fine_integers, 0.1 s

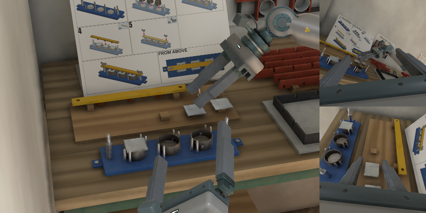R 713 -54 66, 30 70 -65, 92 -40 0, 55. L 436 193 190, 72 -68 14, -58 -50 64, 128. Base. Camera -111 658 740, 68 -50 -54, -60 -80 -1
71335,-5388,6625,-20844,-13688,-9651,5532,43578,19302,18996,15863,-350,13609,12800,0,0,0

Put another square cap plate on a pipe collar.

71428,-5493,6243,-20862,-13700,-9662,5532,43584,19326,18998,15854,-343,13610,12800,8,3,0
